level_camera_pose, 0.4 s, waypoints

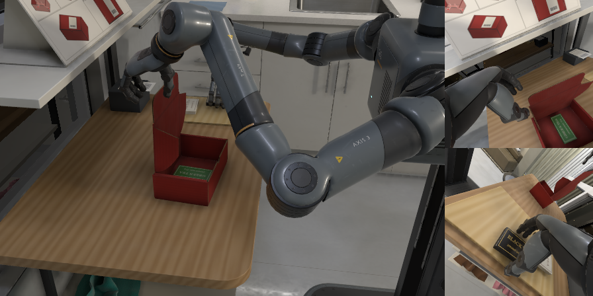R 1 682 1497, -11 99 0, -7 -1 -100, 79, tips 17 -1 124, 28 94 125, 6 94 125, -17 94 121. L -149 407 934, 8 94 33, 97 0 -23, 43, tips 17 -17 123, 26 -77 125, 6 -77 124, -15 -77 121. Base. Camera 1487, 0 51 86, 100 -1 0
R500671624489599500493499400079t500500500i500500500m500500500r500500500 L463602484508594533597500477043t500500500i500500500m500500500r500500500 B500500500

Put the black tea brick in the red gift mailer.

R500670624489599500493499400053t500513500i499486500m500486500r501486500 Lr500499500
